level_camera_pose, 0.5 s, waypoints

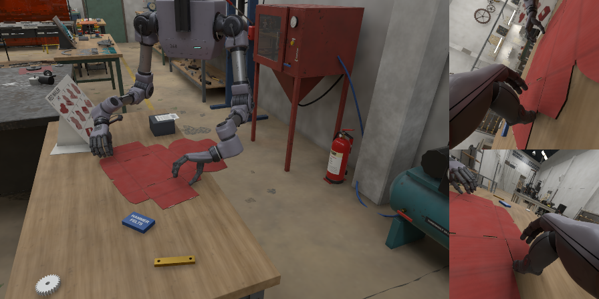R -501 639 1210, 27 88 -38, 3 -41 -91, 48, tips 15 16 124, 23 78 126, 5 79 125, -14 78 122, -35 79 109. L -149 639 1010, -46 79 -41, 89 41 -21, 48, tips 16 -15 124, 23 -78 125, 5 -79 125, -14 -79 122, -35 -79 109. Base. Camera 1447, 1 45 89, 100 -1 0
R375660553527588462503459409048t500500500i500500500m500500500r500500500l500500500 L463660503454579459589541479048t500500500i500500500m500500500r500500500l500500500 B500500500

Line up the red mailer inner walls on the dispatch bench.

R380660565527588462503459409049t500499500 L453660496454579459589541479049t501500500
